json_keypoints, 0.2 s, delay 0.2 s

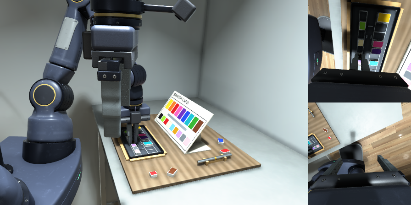R 339 -201 287, 0 0 -100, 0 -100 0, 110. L 327 188 38, 0 0 -100, 94 34 0, 8. Base. Camera 385 -518 406, 2 95 -31, 100 -1 4
{"right": {"points": [339.3, -200.6, 406.9, 339.1, -135.7, 286.9, 339.1, -265.7, 286.9]}, "left": {"points": [327.0, 187.4, 158.1, 340.5, 192.4, 38.2, 314.1, 182.9, 38.1]}, "base": [0.0, 0.0, 0.000]}

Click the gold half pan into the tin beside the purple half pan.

{"right": {"points": [340.5, -200.3, 407.4, 340.3, -135.4, 287.3, 340.3, -265.4, 287.4]}, "left": {"points": [329.0, 182.8, 176.6, 350.8, 190.4, 56.5, 306.5, 175.3, 56.7]}, "base": [0.0, -0.1, 0.000]}
